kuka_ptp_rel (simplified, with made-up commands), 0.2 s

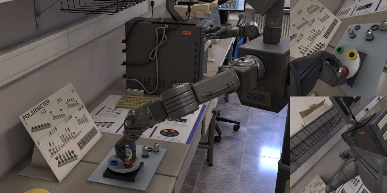R joints 7 43 33 139 70 -68 91, 442 -272 471, 48 86 -16, 87 -49 -6, 81, tips 13 -10 103, 18 89 104, 3 90 105, -11 90 102, -24 88 86. L joints 88 82 -121 108 61 -37 36, 427 393 91, -20 1 -98, -97 9 20, 31, tips 13 -18 104, 20 -61 105, 6 -61 105, -9 -34 55, -18 -33 50. Torso joints 777. Base. Camera -402 1450 871, 54 -76 -36, -81 -58 0

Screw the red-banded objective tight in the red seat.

L: PTP_REL {A1 -2.86, A2 -2.67, A3 3.04, A4 2.26, A5 -7.17, A6 -13.62, A7 30.79}
L: GRIP(30.6)
